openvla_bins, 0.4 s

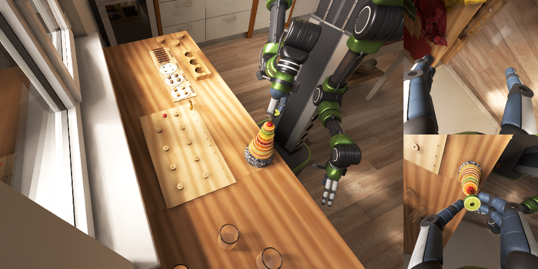R 240 -74 728, 6 64 76, 58 -64 50, 24, tips 0 -20 146, 12 22 147, -12 22 147. L 542 250 971, -8 90 43, 39 -36 84, 126, tips 0 75 145, 12 -74 147, -12 -74 147. Base. Camera 1640, 0 -61 -79

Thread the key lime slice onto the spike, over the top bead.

125 130 129 128 128 128 19 128 128 128 128 128 128 128 128 128 128 128 128 128 128 128 255 128 128 128 128 128 128 128 128 128 128 128 128
